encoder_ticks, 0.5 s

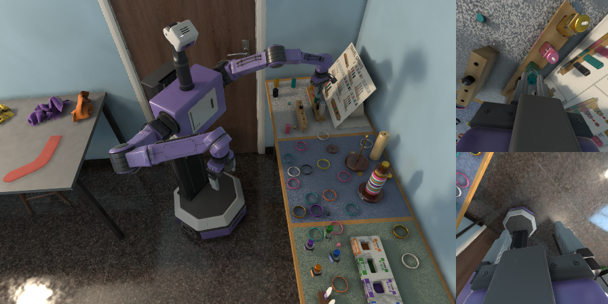R joints 146 55 55 105 -18 -119 82, 450 -270 313, 0 0 -100, 0 -100 0, 94. L joints 120 13 -54 77 65 -72 104, 447 612 95, 0 0 -100, 46 89 0, 19. Torso joints 707. Base. Camera 925 -753 1263, -43 48 -77, 80 59 -9
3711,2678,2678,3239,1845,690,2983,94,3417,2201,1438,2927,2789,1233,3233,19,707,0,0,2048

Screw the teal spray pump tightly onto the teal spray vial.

3712,2677,2678,3237,1847,688,2983,94,3481,2250,1506,2931,2650,1288,2399,13,706,0,0,2048
